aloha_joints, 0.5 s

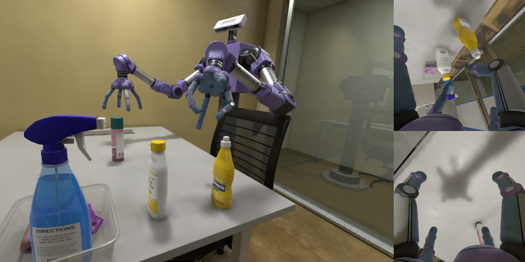R joints 48 -6 70 102 163 17, 704 -201 234, 0 0 -100, -4 100 0, 195, tips 0 -110 179, 109 0 179, 0 109 179, -109 0 179. L joints 15 44 111 59 -121 22, 607 559 289, 44 44 -78, -85 48 -21, 52, tips 0 38 177, 143 0 160, 0 -33 176, -143 0 160. Camera 982 1060 353, -55 -81 -20, -83 55 6
[0.267, 0.776, 1.942, 1.023, -2.110, 0.381, 0.26, 0.000, 0.038, 0.177, 0.143, 0.000, 0.160, 0.000, -0.033, 0.176, -0.143, 0.000, 0.160, 0.839, -0.102, 1.217, 1.784, 2.849, 0.293, 1.00, 0.000, -0.110, 0.179, 0.109, 0.000, 0.179, 0.000, 0.109, 0.179, -0.109, 0.000, 0.179]

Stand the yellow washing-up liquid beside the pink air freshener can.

[-0.026, 1.094, 2.021, 0.895, -1.785, 0.248, 0.33, 0.000, 0.042, 0.179, 0.146, 0.000, 0.158, 0.000, -0.042, 0.178, -0.146, 0.000, 0.158, 0.840, -0.104, 1.216, 1.780, 2.847, 0.294, 1.00, 0.000, -0.110, 0.179, 0.109, 0.000, 0.179, 0.000, 0.109, 0.179, -0.109, 0.000, 0.179]
